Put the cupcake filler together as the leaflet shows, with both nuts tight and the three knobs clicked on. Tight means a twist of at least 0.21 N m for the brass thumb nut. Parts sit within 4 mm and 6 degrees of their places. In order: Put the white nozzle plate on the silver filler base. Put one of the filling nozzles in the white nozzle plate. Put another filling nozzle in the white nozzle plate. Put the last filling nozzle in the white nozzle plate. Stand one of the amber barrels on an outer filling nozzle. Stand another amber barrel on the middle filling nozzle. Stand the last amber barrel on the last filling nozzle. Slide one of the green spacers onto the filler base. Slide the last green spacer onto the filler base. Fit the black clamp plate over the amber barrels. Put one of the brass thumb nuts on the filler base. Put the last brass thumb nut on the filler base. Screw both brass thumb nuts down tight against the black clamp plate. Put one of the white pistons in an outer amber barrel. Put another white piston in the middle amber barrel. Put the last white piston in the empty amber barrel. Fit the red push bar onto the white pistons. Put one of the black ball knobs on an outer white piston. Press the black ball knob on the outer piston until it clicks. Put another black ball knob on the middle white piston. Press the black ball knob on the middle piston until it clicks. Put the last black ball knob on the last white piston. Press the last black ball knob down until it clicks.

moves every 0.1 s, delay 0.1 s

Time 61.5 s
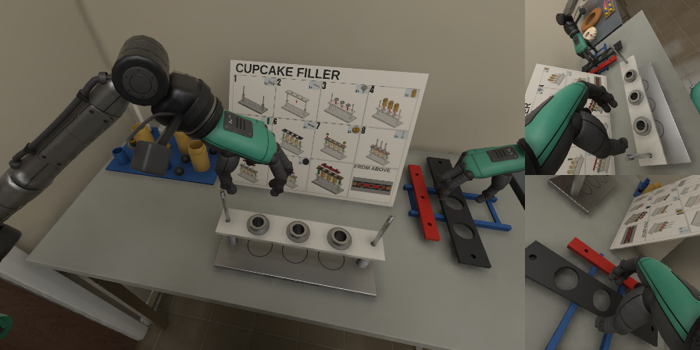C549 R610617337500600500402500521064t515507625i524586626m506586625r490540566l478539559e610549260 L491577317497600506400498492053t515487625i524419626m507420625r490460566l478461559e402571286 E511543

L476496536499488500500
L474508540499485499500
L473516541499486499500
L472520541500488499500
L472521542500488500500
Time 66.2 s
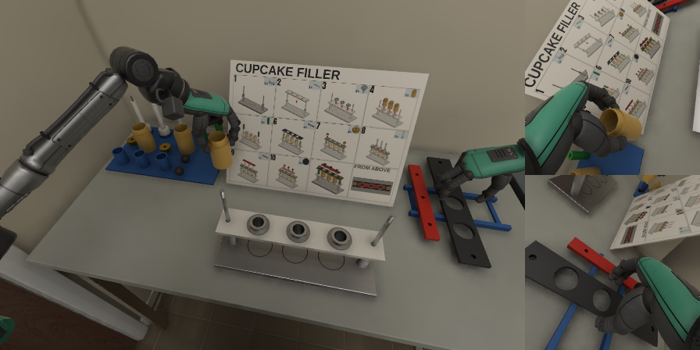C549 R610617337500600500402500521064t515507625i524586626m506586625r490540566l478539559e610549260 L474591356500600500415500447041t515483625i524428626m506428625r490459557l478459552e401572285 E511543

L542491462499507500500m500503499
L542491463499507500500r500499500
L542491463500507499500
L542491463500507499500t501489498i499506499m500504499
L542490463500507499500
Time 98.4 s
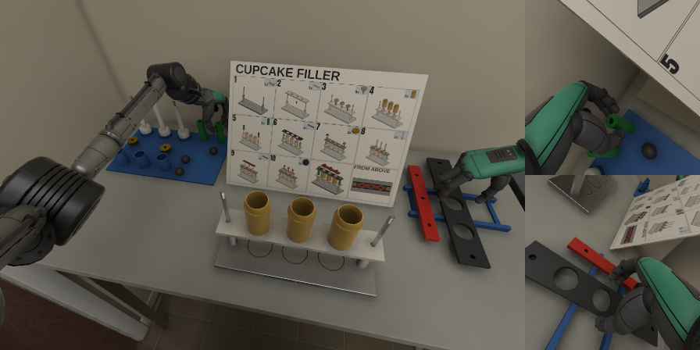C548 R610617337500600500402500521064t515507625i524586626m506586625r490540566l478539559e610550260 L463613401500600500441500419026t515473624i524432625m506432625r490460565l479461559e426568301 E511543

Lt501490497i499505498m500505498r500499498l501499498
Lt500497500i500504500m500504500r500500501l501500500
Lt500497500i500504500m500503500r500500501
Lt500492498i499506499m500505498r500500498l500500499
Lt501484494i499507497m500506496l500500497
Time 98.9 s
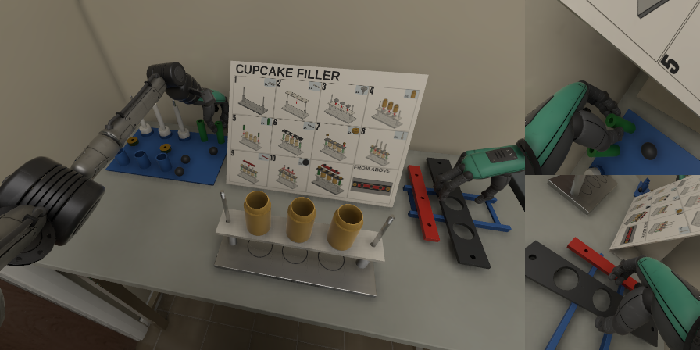C548 R610617337500600500402500521064t515507625i524586626m506586625r490540566l478539559e610550260 L463613401500600500441500419017t515469624i524438626m506438626r490460566l479461559e426568301 E511543

L500496500r500500497l501500497
L500490500t502484495i499508498m499507498r500500497l501499497
L500477500m499508498r500500497
L500463500r500500497l500500498
L500452500i498509497m500508497r500500497l500500498
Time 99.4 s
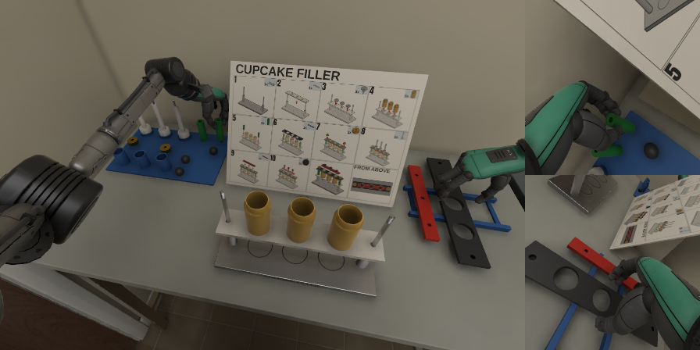C548 R610617337500600500402500521064t515507625i524586626m506586625r490540566l478539559e610550260 L463609401500600500441500419014t515467623i524438626m506438625r490460561l479460555e426567302 E511543

L500447499
L500445500r500499497l500499498
L500444500
L501444499
L503444496r500499499l500499499
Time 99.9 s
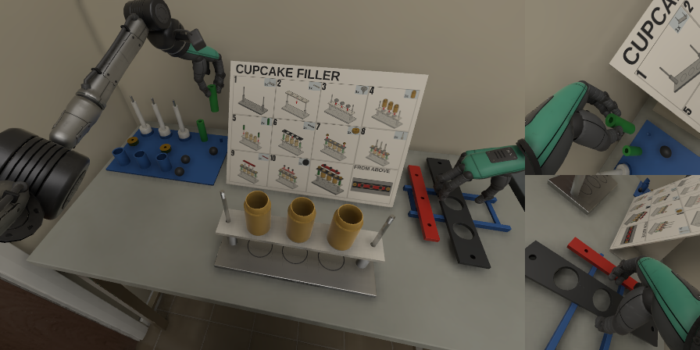C548 R610617337500600500402500521064t515507625i524586626m506586625r490540566l478539559e610550260 L463582401500600501441501419014t515467624i523439626m506438625r490459557l479459552e424558306 E511543

L508447490
L516453481500501500500
L524464471499504500500r499499499
L530476464499507500500e497501499
L534486460500508500500
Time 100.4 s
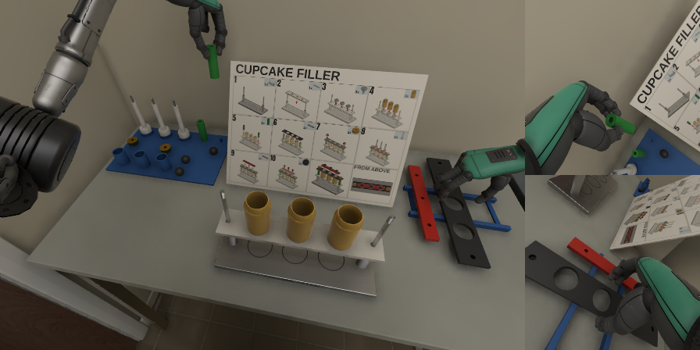C548 R610617337500600500402500521064t515507625i524586626m506586625r490540566l478539559e610550260 L469556393500600500439501421014t515467624i523439626m506438625r490458556l478458551e425550308 E511543

L536493457500508500500
L537496456499507500500
L537496456499507499500
L537496457499507499500
L537497457499507500500
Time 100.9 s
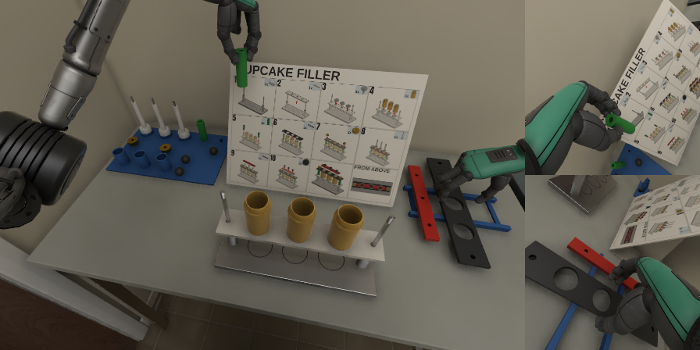C548 R610617337500600500402500521064t515507625i524586626m506586625r490540566l478539559e610550260 L488551371500600501429501429014t515467624i523439626m506438625r490458556l478458551e425555307 E511543

L537497457499507500500
L536496457499507500500
L536495456499507500500
L535495456499507500500
L535495457499507499500
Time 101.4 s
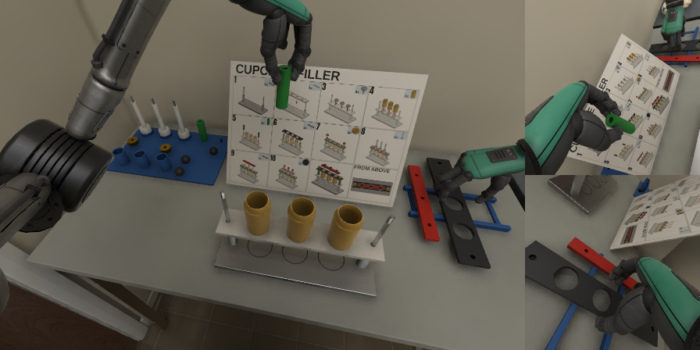C548 R610617337500600500402500521064t515507625i524586626m506586625r490540566l478539559e610550260 L507549349499600501421500439014t515467624i523439626m506438625r490458556l478458551e433558307 E511543

L536496458499507499500
L536496457500507500500e519492505
L535495457500507500500e516486506
L535496457499507500500e516483506
L536498457499508500500e514477506
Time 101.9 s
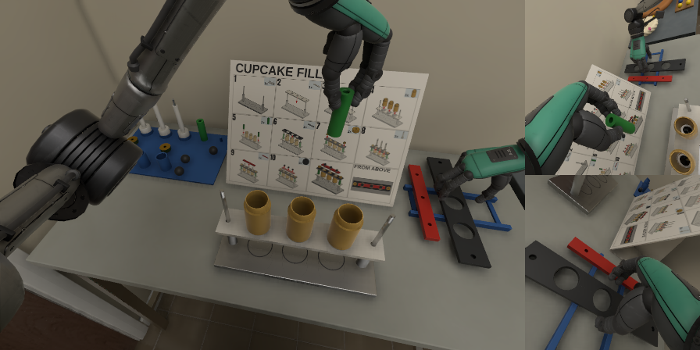C549 R610617337500600500402500521064t515507625i524586626m506586625r490540566l478539559e610550260 L526547326500600501414500449014t515467624i523439626m506438625r490458556l478458551e443555309 E511543

L534506459500508500500t503485495r500499500e508475506
L531518462500506499500e507485503
L523530470499504499500e506503499
L515539481
L507537491
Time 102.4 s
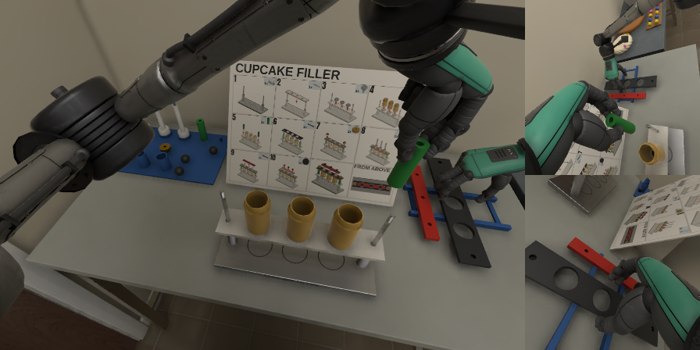C549 R610617337500600500402500521064t515507625i524586626m506586625r490540566l478539559e610550260 L543553306499600501409500459014t516467624i523439626m506438625r490457556l478458551e449547311 E511543

L502527497
L500515499
L500506500
hold
hold
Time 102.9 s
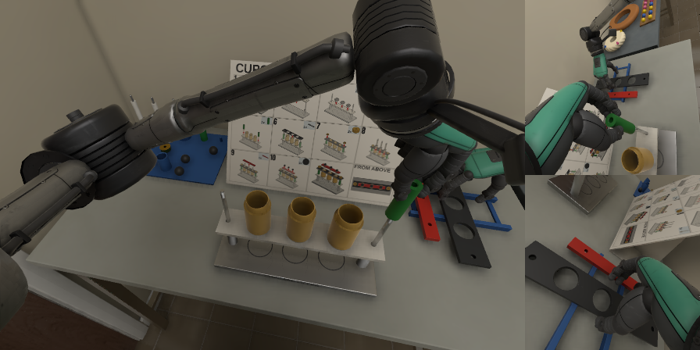C549 R610617337500600500402500521064t515507625i524586626m506586625r490540566l478539559e610550260 L545566304500600500409500459014t516467624i523439626m506438625r490457556l478458551e448554310 E511543

L500500500501500498500
L499501499502500496500
L499504499
L500508500
L500515500
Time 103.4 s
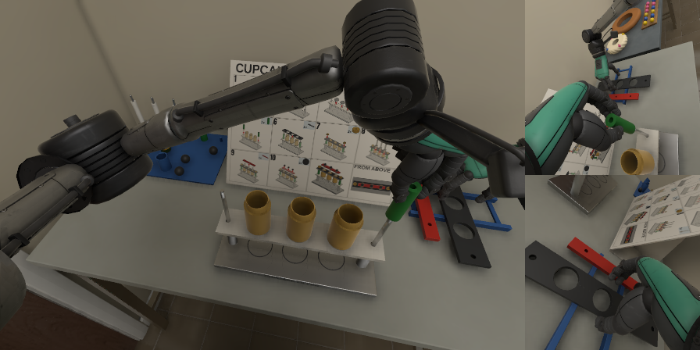C549 R610617337500600500402500521064t515507625i524586626m506586625r490540566l478539559e610550260 L545567304503600502409504459014t516467624i523439626m506438625r490457556l478458551e446556309 E511543

L500522499
L500529499
L500532500500500499500
L499533500
L500531499
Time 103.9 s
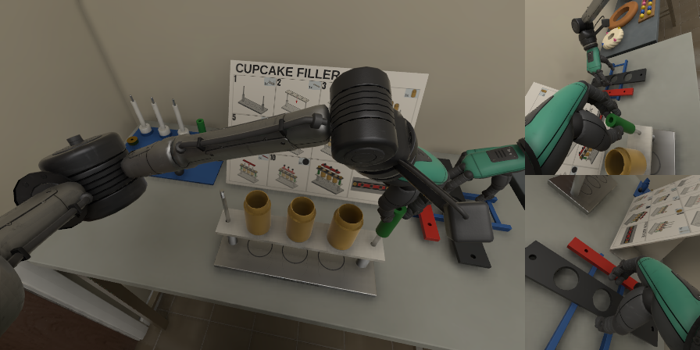C549 R610617337500600500402500521064t515507625i524586626m506586625r490540566l478539559e610550260 L545581304504600502409504459014t516467624i523439626m506438625r490457556l478458551e443562307 E511543

L500524499
L500515499
L500506499
hold
L500500499
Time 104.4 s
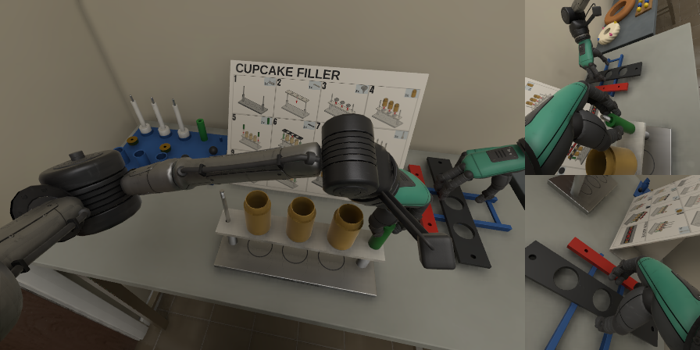C549 R610617337500600500402500521064t515507625i524586626m506586625r490540566l478539559e610550260 L545590304504600502409504459014t516467624i523439626m506438625r490457556l478458551e440567304 E511543

hold
Lt501489497i499506498m500506498
Lt500496499i500502499m500502499
Lt500501500i500499500m500499500
Li500499500m500499500
Lt501502500i500498500m500498500
Lt501502500i500498500m500498500
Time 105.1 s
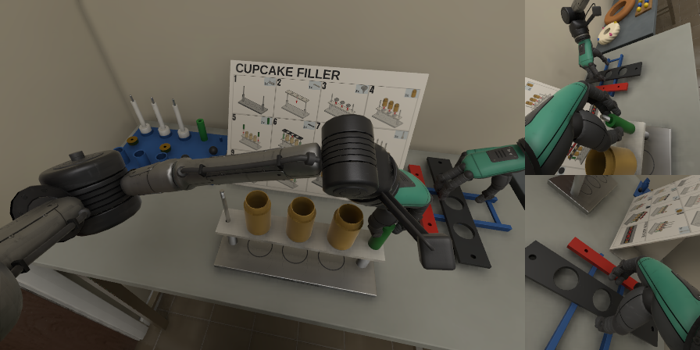C549 R610617337500600500402500521064t515507625i524586626m506586625r490540566l478539559e610550260 L545590304504600502409504459017t515469624i524437626m506437625r490457556l478458551e440567304 E511543

Lt500506500i500493500m500494500r500501501l500501501
Lr500500503l500500503
Lr500501504l501502505
Lr500503505l500501503
L500499500r500503504
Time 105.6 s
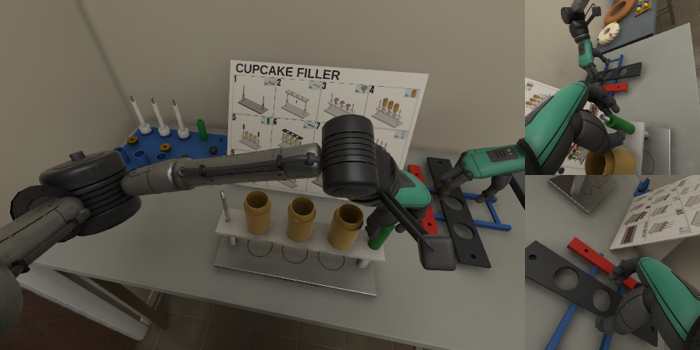C549 R610617337500600500402500521064t515507625i524586626m506586625r490540566l478539559e610550260 L545590304504600502409504459030t515475624i524430626m506430625r490458559l478459554e440567304 E511543

L500493500r500502504l501501503
L500483500t500501501r500500502
L499468501r500500502l501501503e506483508
L499456502
L496449504r500499501l500500501
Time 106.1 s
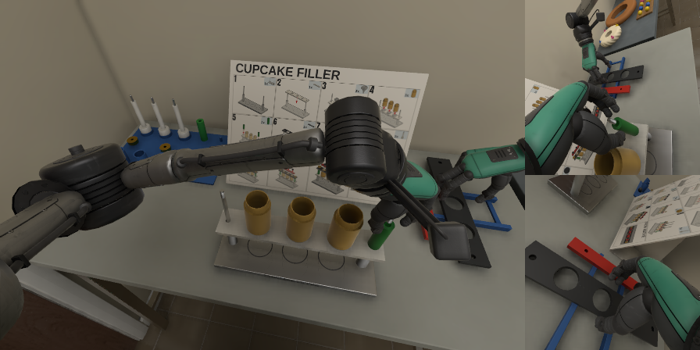C549 R610617337500600500402500521064t515507625i524586626m506586625r490540566l478539559e610550260 L545583304504600502409505459031t515476625i524430626m506430625r490461564l479461558e441564306 E511543

L492447508r500499501
L483454518500498501500
L473465529500496501500
L465480537499493501500
L461492541499491501500
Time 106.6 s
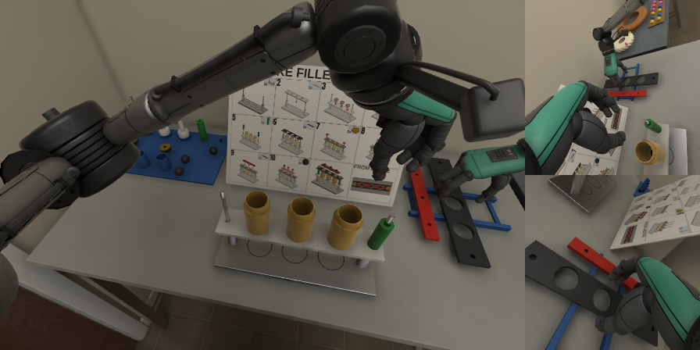C548 R610617337500600500402500521064t515507625i524586626m506586625r490540566l478539559e610550260 L538559311504600502410504457031t515476625i524430626m506430625r490460566l479461559e440552310 E511543

L460500542500491501500
L461503542500492500500
L461504541500493500500
L460504542500493501500
L460504542500493501500
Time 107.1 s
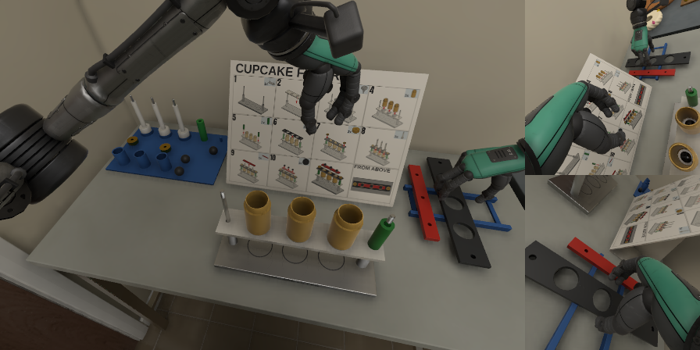C549 R610617337500600500402500521064t515507625i524586626m506586625r490540566l478539559e610550260 L517558333503600502417503444031t515476625i524430626m506430625r490460566l479461559e423553307 E511543

L461503542500492501500e476496492
L461503542500492501500
L460503542500493501500
L460504542500493500500
L460504542500492500500
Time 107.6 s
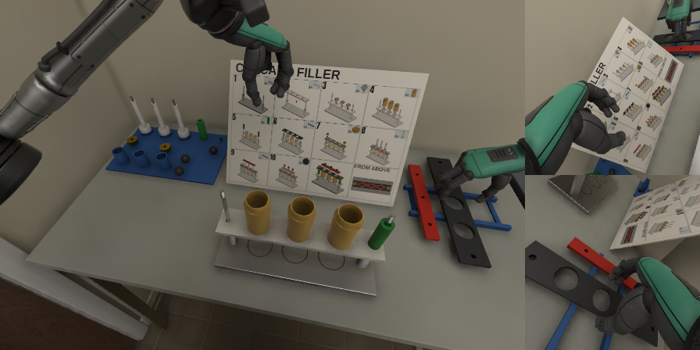C549 R610617337500600500402500521064t515507625i524586626m506586625r490540566l478539559e610549259 L496559355501600501425502434031t515476625i524430626m506430625r490460566l479461559e412551303 E511543

L460504541500492501500
L461503541500492501500
L461503542500493501500
L460503542500493501500
L460503542501492501500
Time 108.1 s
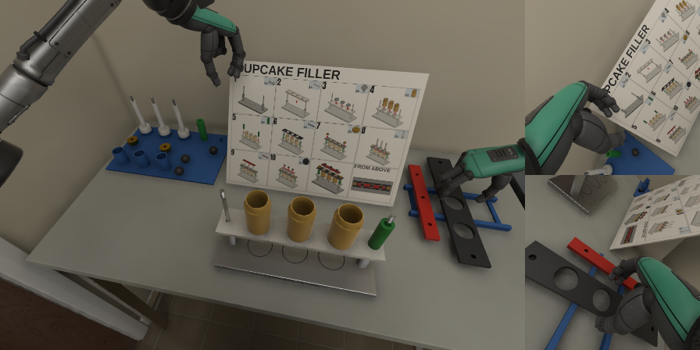C549 R610617337500600500402500521064t515507625i524586626m506586625r490540566l478539559e610549259 L475561377501600500435501424031t515476625i524430626m506430625r490460566l479461559e409550302 E511543

L461505541501492501500
L462512540501491501500
L466522537501491501500
L474536528
L482547519e504509500
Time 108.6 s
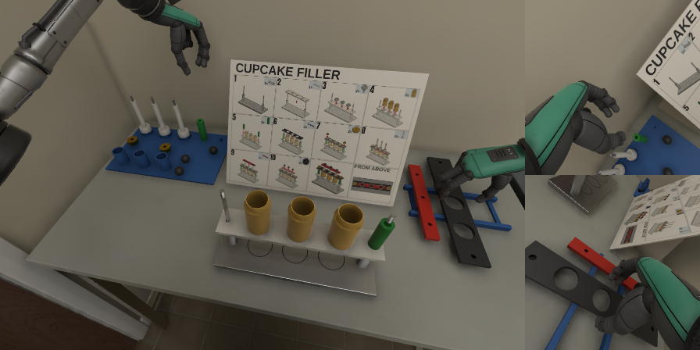C549 R610617337500600500402500521064t515507625i524586626m506586625r490540566l478539559e610549259 L454567398500600500447500415031t515476625i524430626m506430625r490460566l479461559e413547305 E511543

L491554510
L497556503
L500555499500500500500
L501549499
L501537500
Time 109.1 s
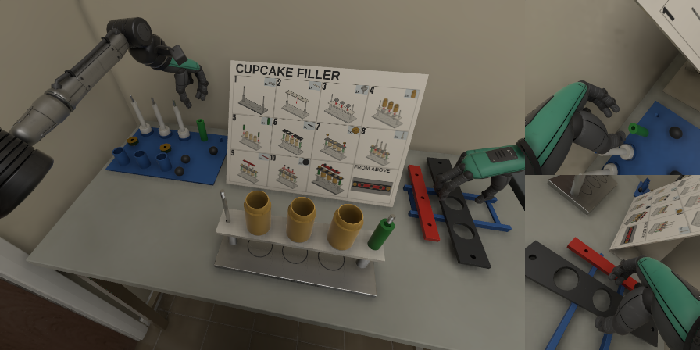C548 R610617337500600500402500521064t515507625i524586626m506586625r490540566l478539559e610550260 L449595403500600500448500415031t515476625i524430626m506430625r490460566l479461559e415555303 E511543

L500523500
L500510500
hold
hold
hold
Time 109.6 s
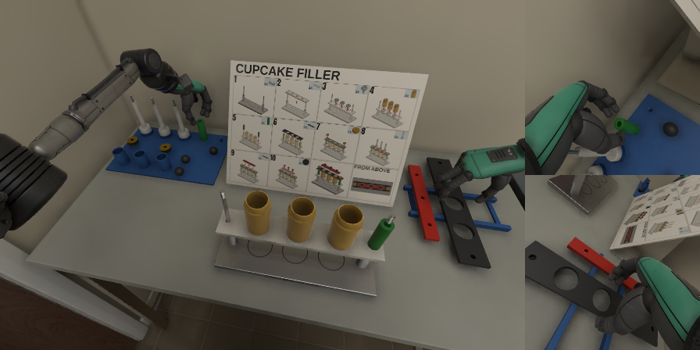C548 R610617337500600500402500521064t515507625i524586626m506586625r490540566l478539559e610550260 L449606403500600500448500415031t515476625i524430626m506430625r490460566l479461559e417560302 E511543

hold
L499507500
L499515500
L500516499
L500511499
L500506500
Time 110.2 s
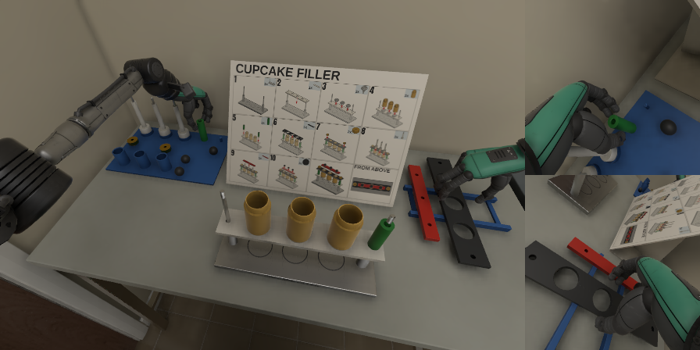C549 R610617337500600500402500521064t515507625i524586626m506586625r490540566l478539559e610550260 L449612403500600500448500415031t515476625i524430626m506430625r490460566l479461559e418561302 E511543

hold
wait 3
Lt500496500i500503500m500503500
Lt500493500i500506500m500505500
Lm500505500
Lt500494500i500506500m500505500
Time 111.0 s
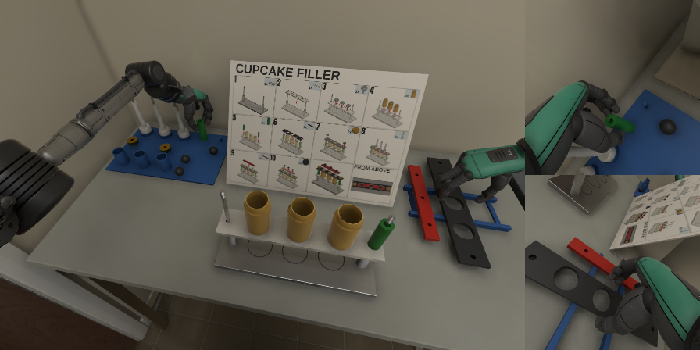C548 R610617337500600500402500521064t515507625i524586626m506586625r490540566l478539559e610550260 L449613403500600500448500415025t515473625i524433626m506433626r490460566l479461559e418562302 E511543

Lt500498500i500501500m500501500
Lt500494498i500503499m500503499
Lt501488496i499506498m500505498r500500497l500499498
Lt501483494i499509497m500508496l501500497
L500498500r500500497l501499497
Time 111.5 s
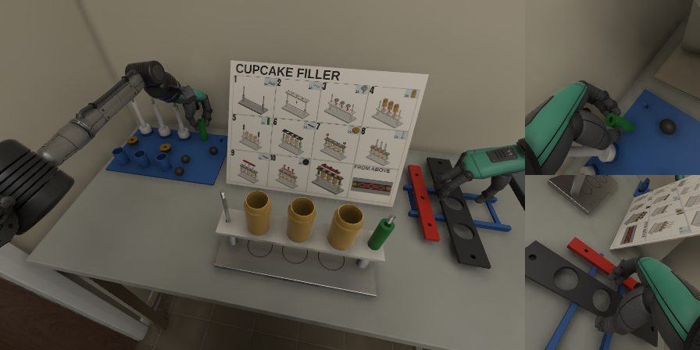C548 R610617337500600500402500521064t515507625i524586626m506586625r490540566l478539559e610550260 L449613403500600500448500415015t515467624i524437625m506437625r490460565l479461559e418562302 E511543

L500492500i498509497m500508497r500500497l501499498
L500484499t502485495r500500497l500500498
L501477495500502500500r500500497l500500498
L503473490500505500500r500500497l500500498
L506477483500511500500
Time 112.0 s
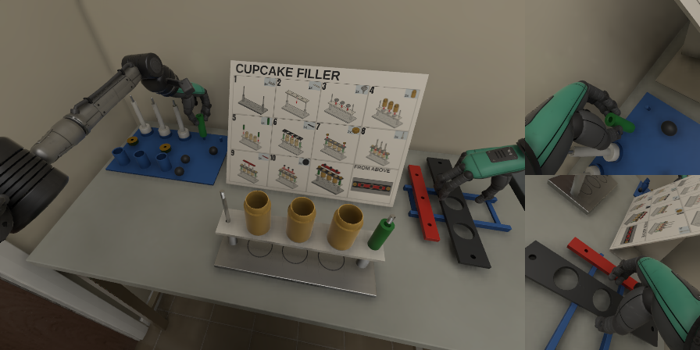C549 R610617337500600500402500521064t515507625i524586626m506586625r490540566l478539559e610550260 L449607402500600500447500415014t515466624i523438625m507437625r490460560l479460555e416560302 E511543

L507483476500516500500r500499498l500499498
L509485472499519500500e483498492
L510485471499520500500e484497492
L510485470499520499500r500499499l500499499
L510485470499520499500
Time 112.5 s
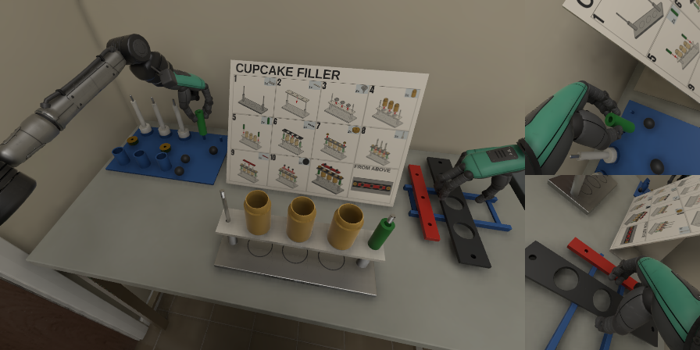C549 R610617337500600500402500521064t515507625i524586626m506586625r490540566l478539559e610550260 L454597391499600501426500433014t515466624i523438625m507437625r490459558l478459552e408559298 E511543

L510484470499520500500
L510485470499520500500r499499499l500500499
L510485470499520500500
L510485470499520500500
L510485471500520500500
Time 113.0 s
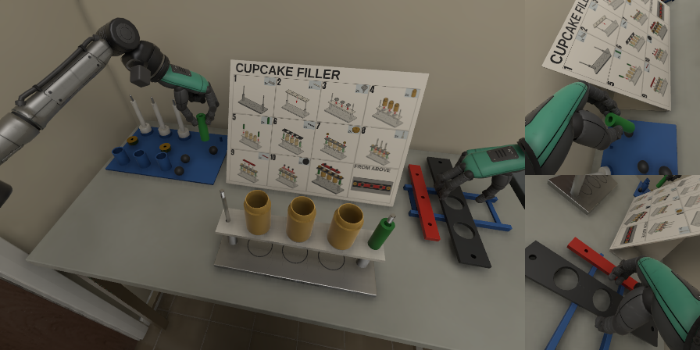C549 R610617337500600500402500521064t515507625i524586626m506586625r490540566l478539559e610549259 L459589375500600500407500464014t515466624i523438625m507437625r490458556l478458551e403558295 E511543

L510485471499520499500
L510485470499520499500
L510484470499520500500
L510484471499520500500
L511484471499520500500
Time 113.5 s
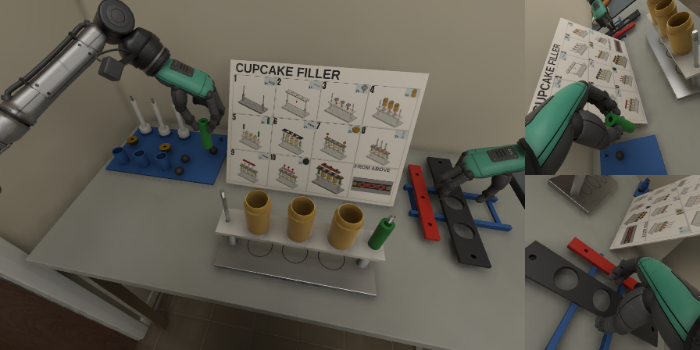C549 R610617337500600500402500521064t515507625i524586626m506586625r490540566l478539559e610549259 L464581359500600501400500499014t515466624i523438625m507437625r490458556l478458551e401557294 E511543

L511485471500520500500
L511485470500520500500
L510484470499520500500e503495504
L510484470499520500500
L510484471499520500500
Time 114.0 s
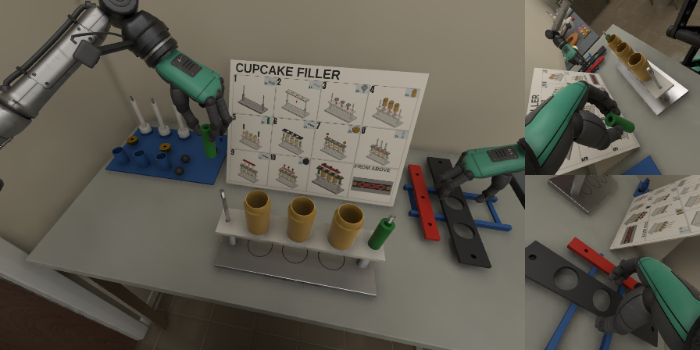C549 R610617337500600500402500521064t515507625i524586626m506586625r490540566l478539559e610549259 L469573344500600501406500535014t515466624i523438625m507437625r490458556l478458551e402556295 E511543

L510485471499520500500
L510484471499519500500e506495506
L510485471499519500500e503488506
L510485471499519500500e501483506
L509487473500519500500e500481506
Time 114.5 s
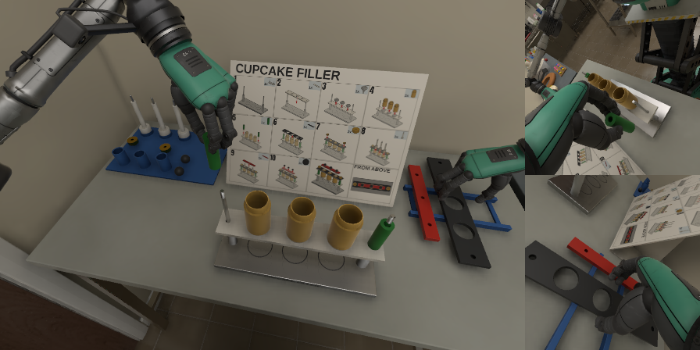C549 R610617337500600500402500521064t515507625i524586626m506586625r490540566l478539559e610550260 L475565328500600500425500566014t515466624i523438625m507437625r490458556l478458551e404553298 E511543

L507493477500517500500e500485505
L505499482499512500500e502494503
L503507489499507500500e501502500
L502512494e499504498
L501510498
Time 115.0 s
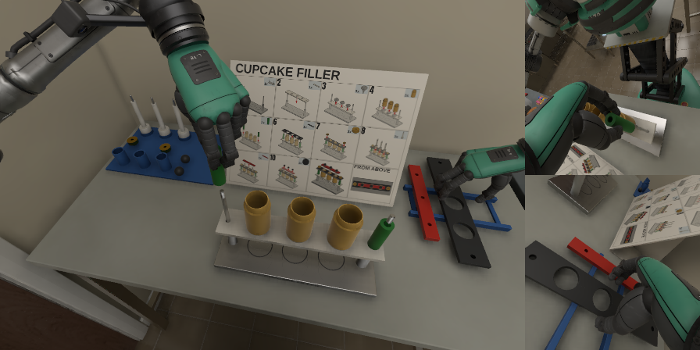C549 R610617337500600500402500521064t515507625i524586626m506586625r490540566l478539559e610550260 L478563318500600500444500583014t515466624i523438625m507437625r490458556l478458551e405548300 E511543

hold
hold
hold
L499500499498499498500
L498501499497499497500
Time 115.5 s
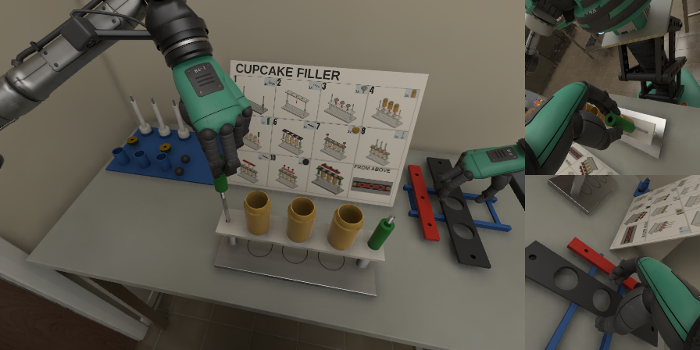C549 R610617337500600500402500521064t515507625i524586626m506586625r490540566l478539559e610550260 L479565317500600500445500583014t515466624i523438625m507437625r490458556l478458551e404549299 E511543

L498504499498500498500
L499508500
L500515499
L500522499
L500529499
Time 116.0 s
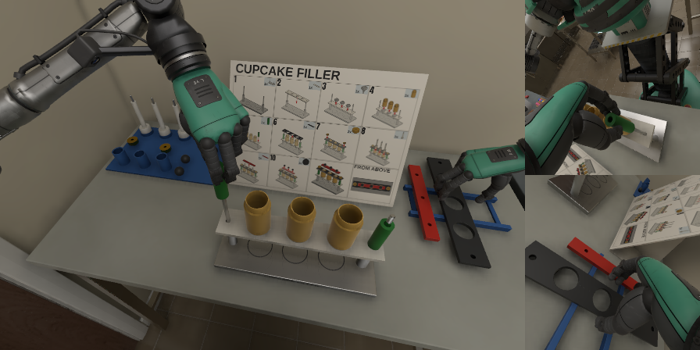C549 R610617337500600500402500521064t515507625i524586626m506586625r490540566l478539559e610550260 L478570317502600497444504583014t515466624i523438625m507437625r490458556l478458551e403551298 E511543

L500533500
L500534500
L500531499
L500523499
L500515500
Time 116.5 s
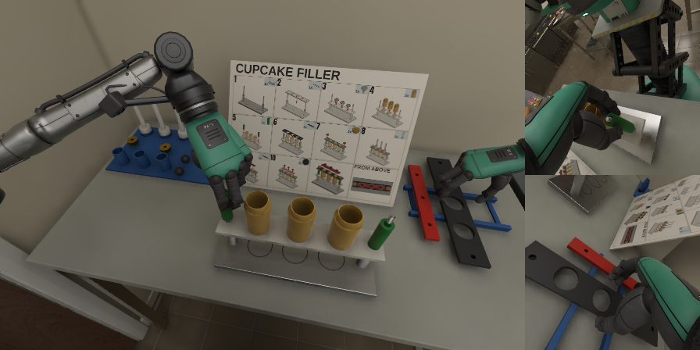C549 R610617337500600500402500521064t515507625i524586626m506586625r490540566l478539559e610550260 L478587317502600497444504583014t515466624i523438625m506437625r490458556l478458551e402557295 E511543

hold
hold
L500499499
hold
L500500500500500499500t502489497i500506499m499506498
Lt501496499i500502499m500502499
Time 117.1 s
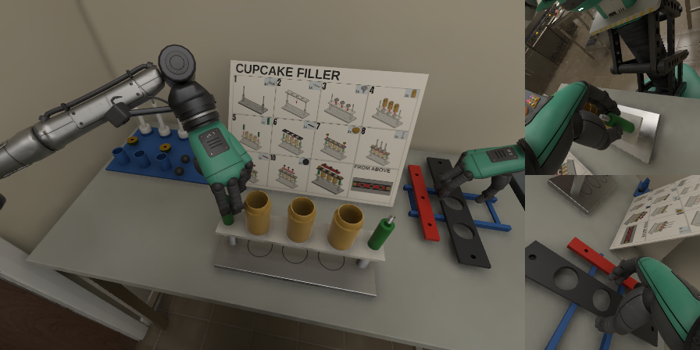C549 R610617337500600500402500521064t515507625i524586626m506586625r490540566l478539559e610550260 L478590317502600497444504583014t515467624i523438625m506437625r490458556l478458551e401558294 E511543

Lt500501500i500499500m500499500
Lt500501500i499499500
Lt500502500i499498500m500498500
Lt500502500i500498500m500498500
Lt500507500i500494500m500494500r500501501l500501501
